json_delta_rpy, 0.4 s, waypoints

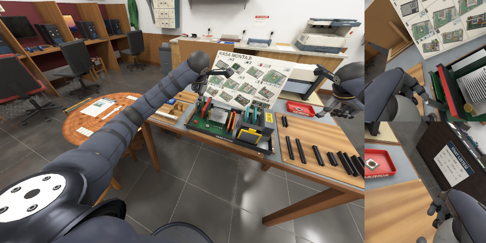R 747 -343 921, 0 1 -100, 56 -83 -1, 25, tips 17 19 106, 16 75 108, 6 44 74, -10 40 66, -21 39 60. L 627 180 941, 1 3 -100, -98 -20 -2, 14, tips 15 -27 124, 15 -67 125, 7 -44 74, -10 -40 66, -22 -40 59. Base. Camera 125 36 1262, 66 32 -68, 44 -90 0

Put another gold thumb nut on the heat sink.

{"right": {"position": {"x": 0.1, "y": 0.3, "z": -0.1}, "rotation": {"roll": 0.0, "pitch": 0.0, "yaw": 0.1}, "thumb": {"thumb_x": 0.1, "thumb_y": -0.1, "thumb_z": 0.0}, "index": {"index_x": -0.1, "index_y": 0.5, "index_z": 0.0}, "middle": {"middle_x": 0.0, "middle_y": 0.1, "middle_z": -0.4}, "ring": {"ring_x": -0.1, "ring_y": 0.4, "ring_z": -0.6}, "little": {"little_x": 0.3, "little_y": 0.0, "little_z": 0.1}}, "left": {"position": {"x": 19.8, "y": 115.6, "z": -27.5}, "rotation": {"roll": -1.0, "pitch": 0.3, "yaw": -8.3}, "thumb": {"thumb_x": 0.1, "thumb_y": 0.5, "thumb_z": 0.2}, "index": {"index_x": -0.8, "index_y": 0.1, "index_z": -0.1}, "middle": {"middle_x": 0.0, "middle_y": 0.0, "middle_z": 0.1}, "ring": {"ring_x": -0.1, "ring_y": 0.2, "ring_z": -0.3}, "little": {"little_x": 0.1, "little_y": 0.0, "little_z": 0.1}}, "base": {"forward": 0.1, "left": 0.0, "turn_left": 0.0}}
